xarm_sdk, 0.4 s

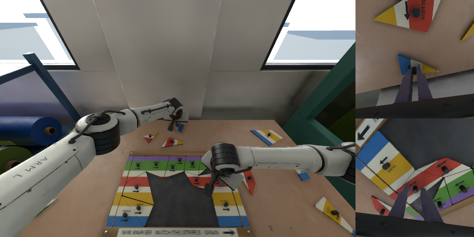R 361 -171 35, 17 -19 -97, 73 68 0, 31. L 697 0 28, 47 -6 -88, 13 99 0, 11. Base. Head 0 42. Camera 154 0 565, 74 0 -67, 0 -100 0
right.set_servo_cartesian([361.2, -171.3, 35.0, -179.7, 15.0, 133.1])
right.set_gripper_position(209)
left.set_servo_cartesian([696.6, 0.1, 27.6, 180.0, 28.1, 172.7])
left.set_gripper_position(76)
base.move(0.0, 0.0, 0.0)
head.move(0.1, 42.0)

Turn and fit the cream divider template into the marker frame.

right.set_servo_cartesian([353.6, -198.9, 77.0, -179.5, 14.1, 136.5])
left.set_servo_cartesian([665.6, -7.6, 71.3, 179.9, 28.3, 167.0])
left.set_gripper_position(0)
base.move(-0.1, 0.0, 0.0)
